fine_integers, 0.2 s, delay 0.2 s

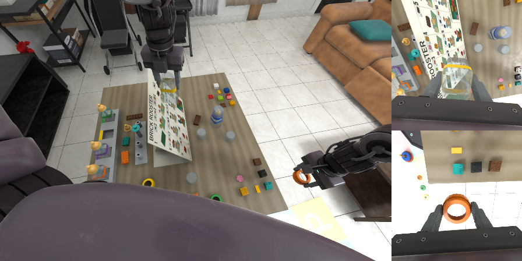R 384 -328 153, 0 0 -100, 88 48 1, 54. L 507 220 373, 0 -1 -100, 12 -99 1, 53. Base. Head 14 57. Camera 148 36 717, 51 12 -85, 25 -97 1
38388,-32774,15339,15950,27038,75,5441,50725,22024,37260,31298,1953,-24,5310,0,0,0,2495,10011

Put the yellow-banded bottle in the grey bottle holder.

38339,-32850,15292,15961,27047,76,4843,51547,33687,36790,31271,3195,17,4828,14,6,3,2494,10011
